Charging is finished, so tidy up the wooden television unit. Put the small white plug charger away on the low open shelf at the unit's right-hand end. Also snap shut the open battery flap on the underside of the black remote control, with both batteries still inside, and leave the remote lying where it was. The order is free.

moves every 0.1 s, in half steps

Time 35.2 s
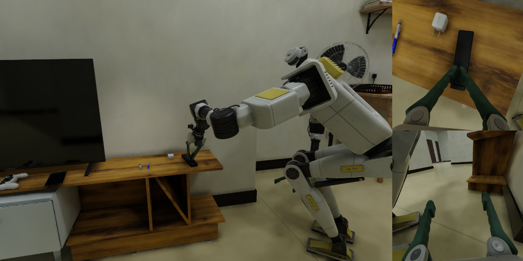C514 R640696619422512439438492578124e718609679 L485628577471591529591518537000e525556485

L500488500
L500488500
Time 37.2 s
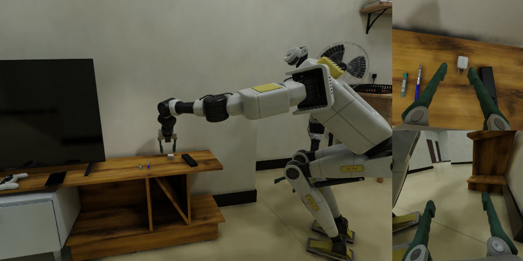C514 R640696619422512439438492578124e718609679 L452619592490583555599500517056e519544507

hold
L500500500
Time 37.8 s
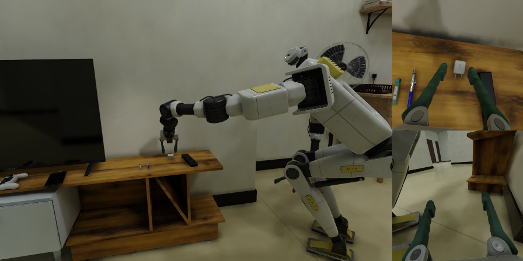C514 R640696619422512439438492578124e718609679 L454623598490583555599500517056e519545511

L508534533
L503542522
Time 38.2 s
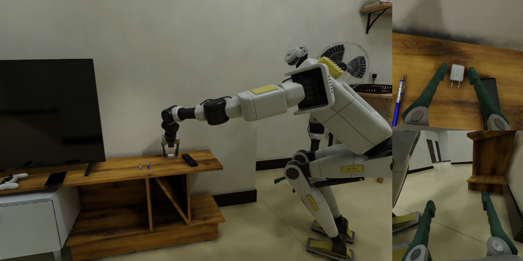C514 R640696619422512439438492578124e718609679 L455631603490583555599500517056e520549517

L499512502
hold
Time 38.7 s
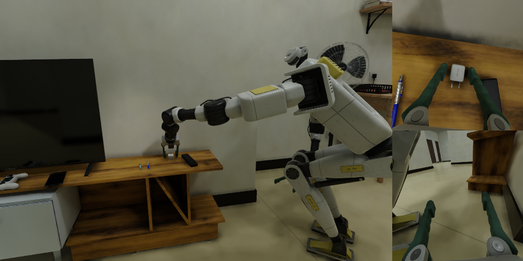C514 R640696619422512439438492578124e718609679 L454631603490583555598500517056e520550518

L500500500500502500460
L500500500500502500460
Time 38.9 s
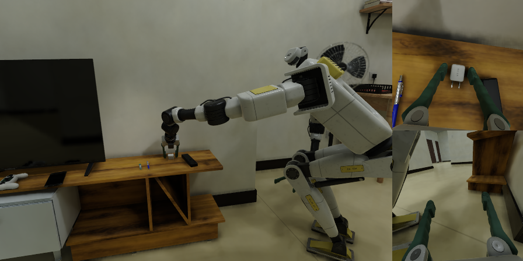C514 R640696619422512439438492578124e718609679 L454631603491583555599500516051e520550518

hold
L500500500500498500460
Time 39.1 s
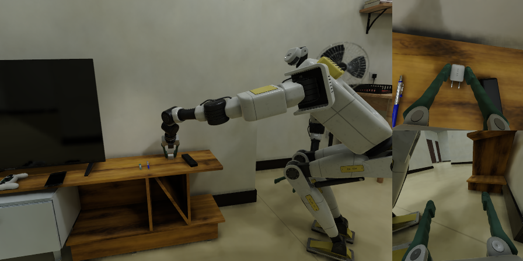C514 R640696619422512439438492578124e718609679 L454631603490583555599500517035e520549518

L500500500500498500490
L500500500500500500490
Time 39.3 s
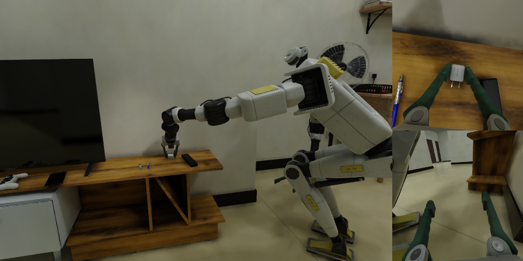C514 R640696619422512439438492578124e718609679 L454631603490583555598500517034e520550518

L500500500500500500490
L501492498
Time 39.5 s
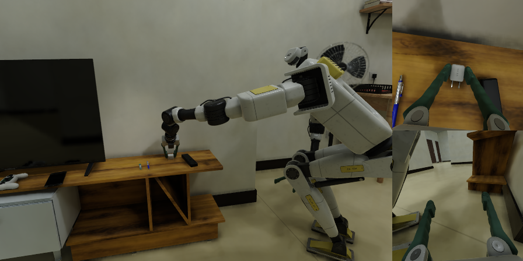C514 R640696619422512439438492578124e718609679 L454631603490583555598500517034e520550518

L503456492
L505424479
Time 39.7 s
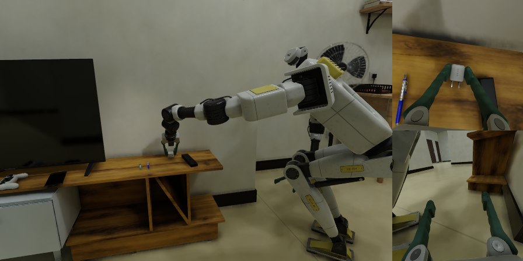C514 R640696619422512439438492578124e718609679 L455625602489583555598501518034e520548515

L518440446501502498500
L527476416
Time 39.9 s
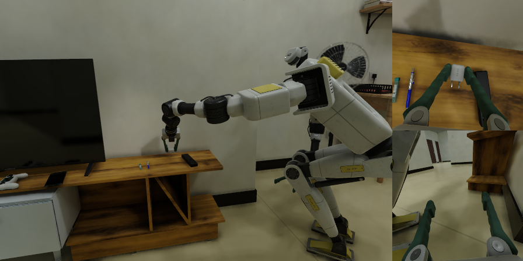C514 R641696619422512439438492578124e718609679 L457620594490583555599501517034e519545507

L530500398503502500500
L532502397
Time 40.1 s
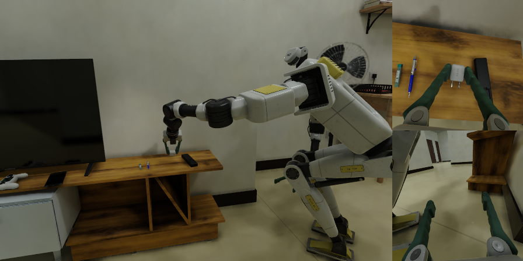C514 R640696619422512439438492578124e718609679 L460620586490583555599501517034e521547493

L533502398501502498500
L533502398
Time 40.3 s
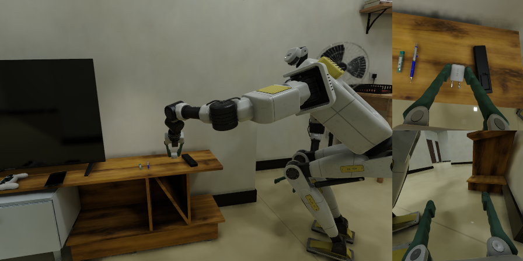C514 R640696619422512439438492578124e718609679 L463620574490583556599501517034e524547481

L532502399501502498500
L532504399
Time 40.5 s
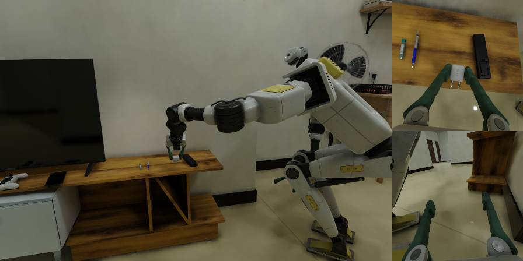C514 R640696619422512439438492578124e718609679 L468620560490582556599501516034e528546471

L532504399501502498500
L534506401
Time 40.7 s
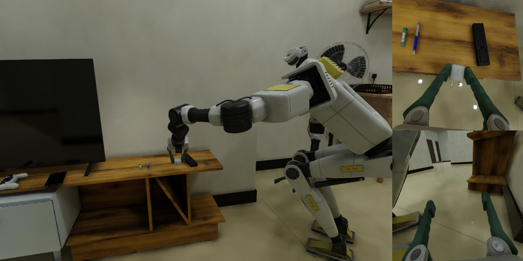C514 R640696619422512439438492578124e718609679 L471620549490582556599501516034e533544461

L539518407501502498500
L545534419503502500500
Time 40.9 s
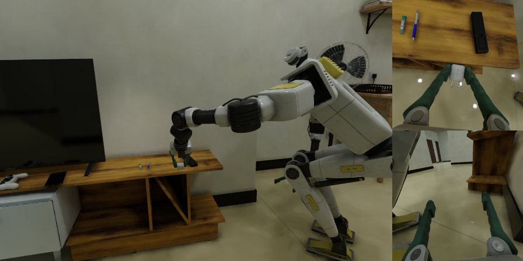C514 R641696619422512439438492578124e718609679 L476623539491582557599500515034e539542453

L553556445
L559574471503502500500
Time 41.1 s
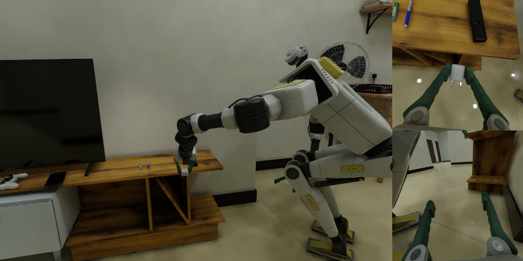C514 R641696619422512439438492578124e718609679 L482630534491581557599500515034e544541447

L558586493503502500500
L556588504504502501500
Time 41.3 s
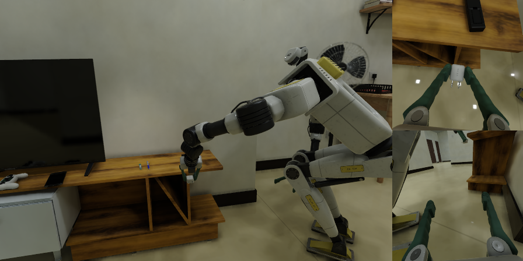C514 R640696619422512439438492578124e718609679 L487637533492581558599500514034e546542445

L556590512
L555590513503500502500
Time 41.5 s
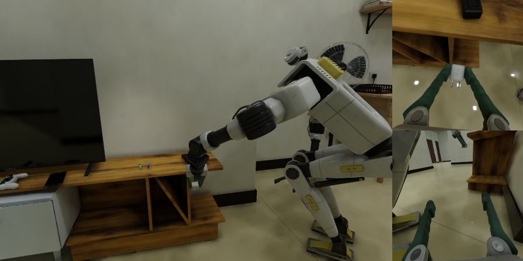C514 R640696619422512439438492578124e718609679 L494650535492580560599500513034e547545445

L553590512e502532507
L554588510503500500500e499534512
